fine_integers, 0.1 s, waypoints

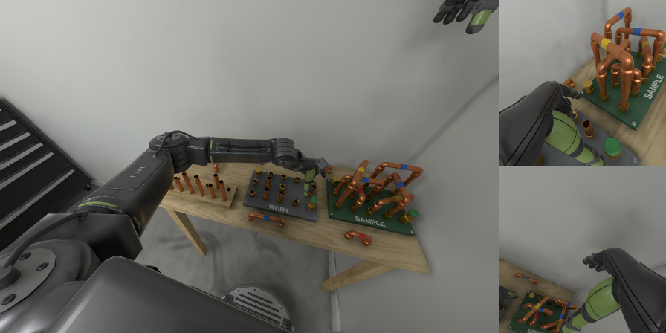R 551 -182 522, 0 0 -100, 100 -4 0, 96, tips 15 -12 123, 21 106 124, 4 106 125, -13 107 122, -28 104 102. L 511 -83 77, -14 -37 -92, -90 43 -4, 72, tips 15 12 123, 16 -106 124, 6 -43 75, -10 -40 66, -21 -39 59. Base. Camera 100 25 559, 64 22 -74, 32 -95 0
55138,-18223,52190,-22609,-21783,72,9600,1496,-1203,12307,2111,10564,12424,395,10633,12532,-1254,10668,12163,-2815,10436,10223,51127,-8269,7713,14779,-23793,3555,7162,1488,1218,12297,1568,-10556,12361,576,-4331,7488,-996,-4001,6616,-2125,-3949,5913,0,0,0

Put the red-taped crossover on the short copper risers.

55155,-18271,52178,-22616,-21791,88,9600,1492,-1200,12307,2113,10562,12425,393,10631,12533,-1256,10666,12164,-2816,10434,10224,50992,-8467,9546,14788,-23744,3406,6158,1487,220,12446,1468,-9456,12511,596,-4360,7501,-1004,-4042,6569,-2095,-3953,5918,-1,-15,-2
